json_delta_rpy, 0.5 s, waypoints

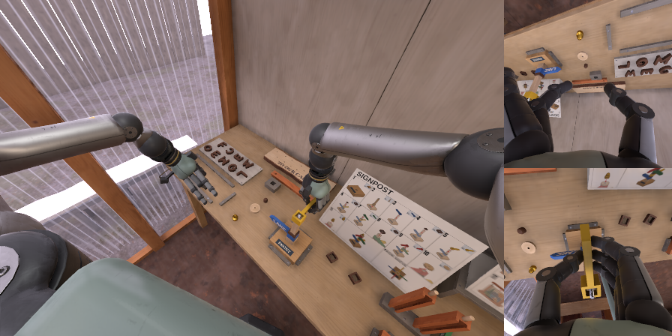R 575 -27 227, -3 -9 -100, -41 -91 9, 6, tips 0 -13 145, 23 11 147, 0 11 147, -23 11 147. L 495 372 283, 33 -38 -87, 71 71 -4, 49, tips 0 35 145, 23 -102 129, 0 -32 146, -23 -101 131. Base. Camera 130 33 835, 64 26 -73, 37 -93 0

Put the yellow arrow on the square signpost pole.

{"right": {"position": {"x": 0.3, "y": 0.1, "z": -38.8}, "rotation": {"roll": 0.4, "pitch": 0.8, "yaw": -0.1}, "grip": 0.00, "thumb": {"thumb_x": 0.0, "thumb_y": 22.0, "thumb_z": -11.0}, "index": {"index_x": 0.0, "index_y": -11.4, "index_z": -5.4}, "middle": {"middle_x": 0.0, "middle_y": -13.2, "middle_z": -5.5}, "ring": {"ring_x": 0.0, "ring_y": -13.5, "ring_z": -5.8}}, "left": {"position": {"x": -0.5, "y": -0.7, "z": 0.4}, "thumb": {"thumb_x": 0.0, "thumb_y": 0.6, "thumb_z": 0.0}, "index": {"index_x": 0.0, "index_y": 0.1, "index_z": 0.0}, "middle": {"middle_x": 0.0, "middle_y": 0.7, "middle_z": -0.1}, "ring": {"ring_x": 0.0, "ring_y": -2.0, "ring_z": -1.4}}, "base": {"forward": -0.2, "left": -0.4, "turn_left": 0.0}}
